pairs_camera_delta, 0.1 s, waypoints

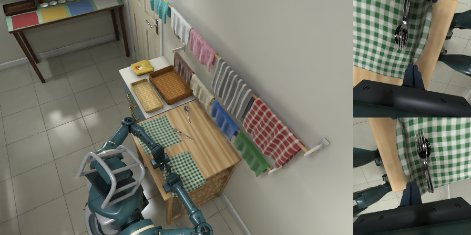R -26 440 1489, -3 50 86, 87 -41 27, 2. L -96 328 1567, 6 62 78, -88 40 -25, 2. Base. Camera 1510, 3 -59 -81

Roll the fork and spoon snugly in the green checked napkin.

R: position x=+5 y=-4 z=-3 rotation rx=-2.0 ry=-3.5 rz=+2.5 grip=+1 | L: position x=+4 y=-5 z=-2 rotation rx=-2.0 ry=-2.9 rz=+2.0 grip=+1 | base forward=+0 left=-1 turn_left=+0.0
